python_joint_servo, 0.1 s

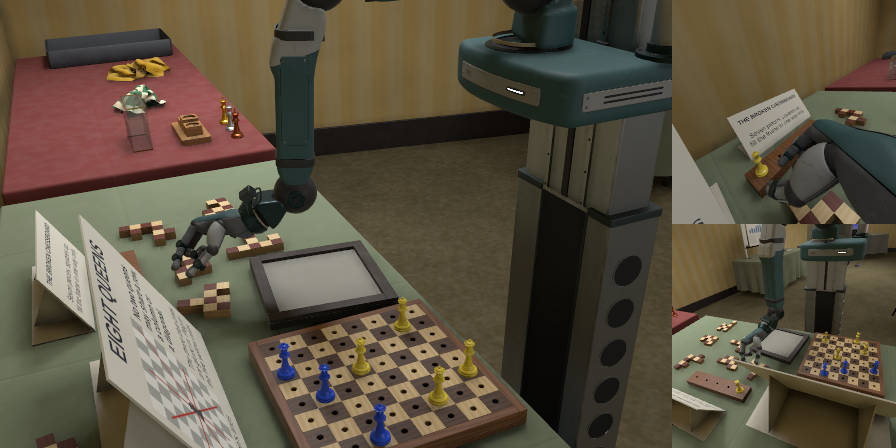R joints 17 82 96 -58 66, 643 -144 98, 71 35 -61, 44 -90 -1, 13, tips 15 27 124, 15 67 126, 6 43 74. Torso joints 820. Base. Camera 772 936 686, -32 -84 -44, -93 38 -3
arm.servo_j([0.304, 1.425, 1.667, -1.013, 1.145])
arm.gripper.move(0.013)
arm.move_thumb(0.015, 0.027, 0.124)
arm.move_index(0.015, 0.067, 0.126)
arm.move_middle(0.006, 0.043, 0.074)
torso.move(0.820)
base.move(0.000, 0.000, 0.000)

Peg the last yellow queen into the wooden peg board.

arm.servo_j([0.326, 1.457, 1.539, -0.922, 1.145])
